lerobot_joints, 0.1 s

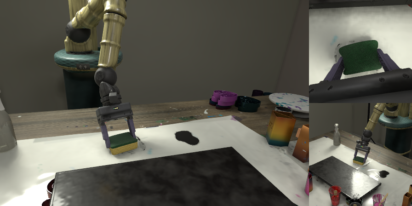R joints -36 61 -20 106 145 25 44, 612 224 22, 51 23 -83, 42 -91 0, 79. Torso joints 677. Camera 1209 247 402, -92 13 -38, 12 99 4
{"j1.pos": -36.3, "j2.pos": 60.8, "j3.pos": -20.4, "j4.pos": 105.9, "j5.pos": 144.8, "j6.pos": 24.5, "j7.pos": 43.9, "grip.pos": 72, "t1.pos": 677.0}

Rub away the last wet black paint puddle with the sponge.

{"j1.pos": -38.2, "j2.pos": 60.2, "j3.pos": -23.1, "j4.pos": 112.2, "j5.pos": 147.4, "j6.pos": 29.5, "j7.pos": 41.6, "grip.pos": 71, "t1.pos": 676.9}
